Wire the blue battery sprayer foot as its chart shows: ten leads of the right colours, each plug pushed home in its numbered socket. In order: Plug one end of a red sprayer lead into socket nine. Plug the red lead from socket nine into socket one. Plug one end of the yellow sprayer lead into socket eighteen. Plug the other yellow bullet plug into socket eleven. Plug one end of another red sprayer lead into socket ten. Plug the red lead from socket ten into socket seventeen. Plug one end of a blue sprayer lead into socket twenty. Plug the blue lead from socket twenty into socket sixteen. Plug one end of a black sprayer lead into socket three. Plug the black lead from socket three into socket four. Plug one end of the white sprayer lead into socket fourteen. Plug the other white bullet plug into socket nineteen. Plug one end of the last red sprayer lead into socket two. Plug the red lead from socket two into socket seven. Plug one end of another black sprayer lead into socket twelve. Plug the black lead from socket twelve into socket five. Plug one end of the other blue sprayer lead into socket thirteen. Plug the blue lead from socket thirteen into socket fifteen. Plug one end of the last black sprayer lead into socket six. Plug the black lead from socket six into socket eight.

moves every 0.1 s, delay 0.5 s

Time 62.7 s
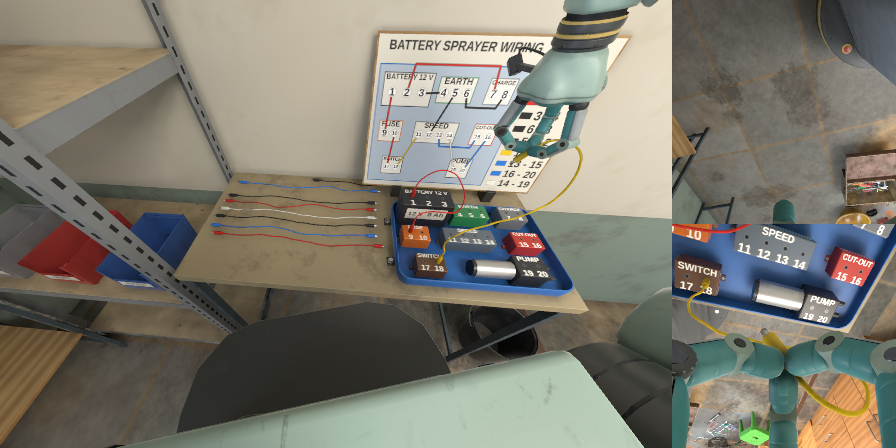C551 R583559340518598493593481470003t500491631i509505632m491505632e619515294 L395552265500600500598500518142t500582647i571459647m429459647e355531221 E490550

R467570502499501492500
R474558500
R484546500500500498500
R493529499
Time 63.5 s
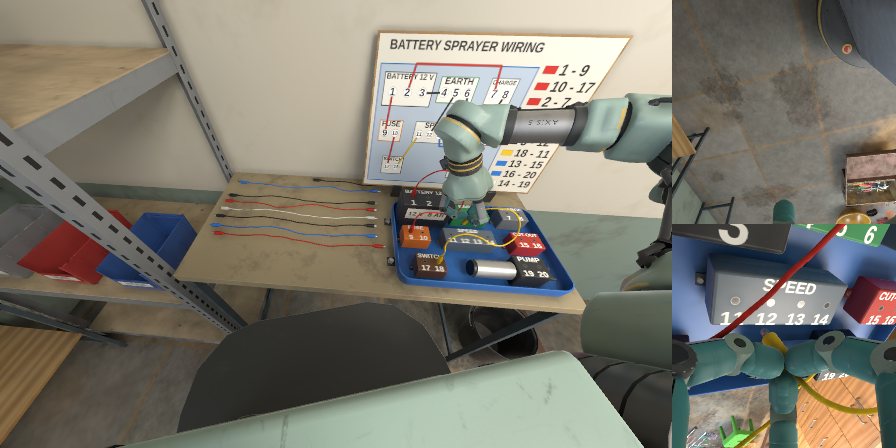C551 R578606343542590488584457468003t500491631i509505632m491505632e612535312 L395553264500600500598500518142t500582647i571459647m429459647e355530220 E490550

hold
R500502500499501501500t500503498i493496495m507496495
R500505500499501502500i492496495
R500506500m508496495
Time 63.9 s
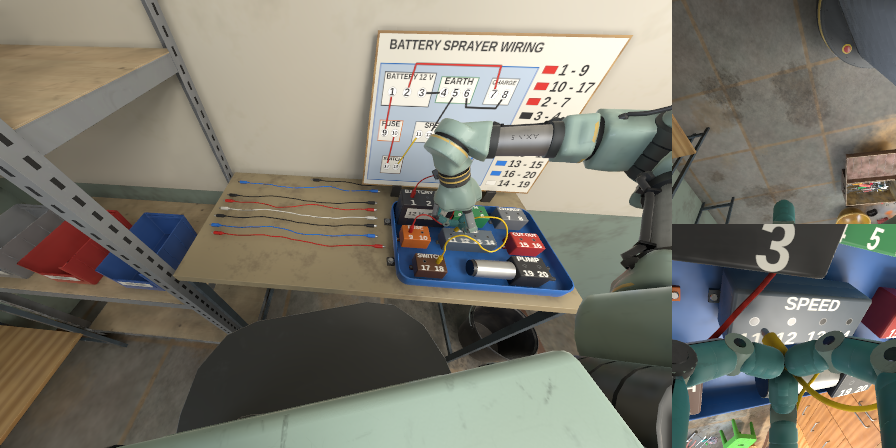C551 R577612343542590489584457469003t500491631i509505632m491505632e610539315 L395552264500600500598500518142t500582647i571459647m429459647e355531220 E490550

R500505500499500502500
R501504499t500503499
R501504499
R501504499
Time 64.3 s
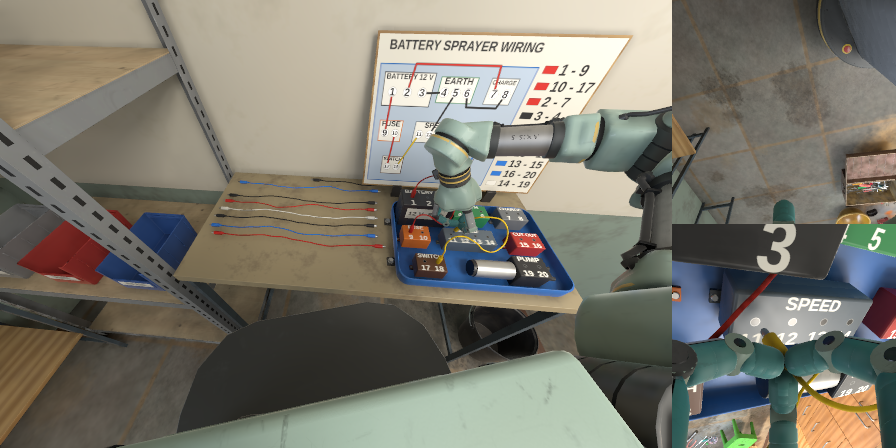C551 R577612343541590488585457468003t500491631i509504632m491505632e610540314 L395553264500600500598500518142t500582647i571459647m429459647e355531220 E490550

hold
R499502500
R498502500
R497502501
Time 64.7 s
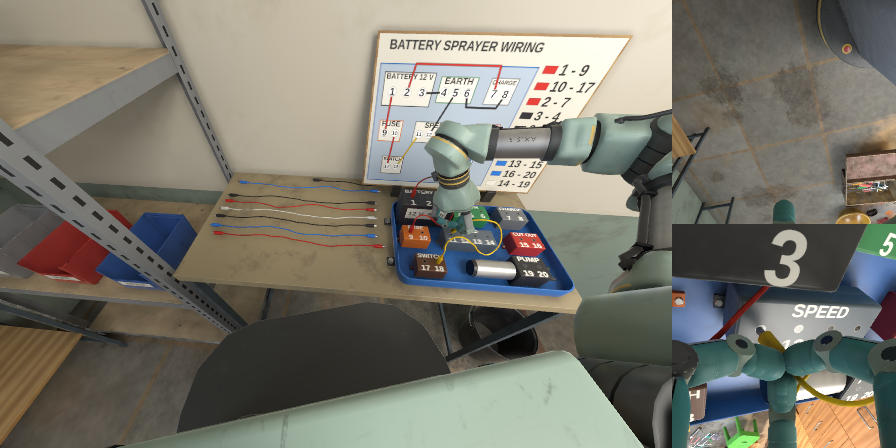C551 R577614343540591487585458469002t500492630i508503632m491504632e610541315 L395552264500600500598500518142t500582647i571459647m429459647e355530220 E490550

R496501501
R496502501
R496502501i491496495
R498502500502500504500m508496495
